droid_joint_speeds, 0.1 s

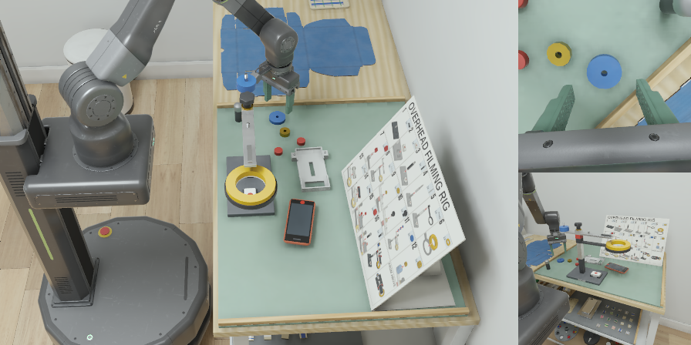R joints -32 52 90 0 38 -14, 515 203 71, 0 0 -100, -71 70 0, 69. Torso joints 483. Base. Camera 411 -1125 1285, 2 66 -75, 100 -4 -1

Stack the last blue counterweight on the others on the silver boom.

[0.00, 0.14, -0.01, 0.00, -0.14, 0.00, 0.38, 0.000, 0.000, 0.000, 0.00]
